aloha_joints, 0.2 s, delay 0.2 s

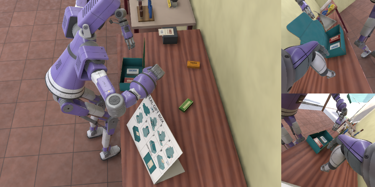R joints 94 91 -64 121 125 -72 -63, 348 -275 1017, 3 3 -100, 3 100 3, 68, tips 15 5 125, 21 88 125, 4 88 125, -13 88 121. L joints 94 78 -84 124 108 -49 -57, 372 190 909, 8 -6 -99, -3 100 -6, 64, tips 15 -7 124, 21 -86 126, 4 -86 125, -12 -87 122. Torso joints 426. Base. Camera -71 -1374 2399, 20 58 -79, 94 -34 -2
[1.638, 1.358, -1.463, 2.157, 1.878, -0.851, -0.991, 0.67, 0.015, -0.007, 0.124, 0.021, -0.086, 0.126, 0.004, -0.086, 0.125, -0.012, -0.087, 0.122, 1.640, 1.582, -1.117, 2.106, 2.187, -1.257, -1.104, 0.71, 0.015, 0.005, 0.125, 0.021, 0.088, 0.125, 0.004, 0.088, 0.125, -0.013, 0.088, 0.121, 0.426, 0.000, 0.000, 0.000]

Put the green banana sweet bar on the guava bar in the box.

[1.638, 1.356, -1.463, 2.153, 1.880, -0.853, -0.993, 0.67, 0.015, -0.007, 0.124, 0.021, -0.086, 0.126, 0.004, -0.087, 0.125, -0.012, -0.087, 0.122, 1.639, 1.579, -1.117, 2.104, 2.186, -1.257, -1.104, 0.71, 0.015, 0.004, 0.125, 0.021, 0.088, 0.125, 0.004, 0.088, 0.125, -0.013, 0.089, 0.121, 0.426, 0.044, -0.057, 0.226]
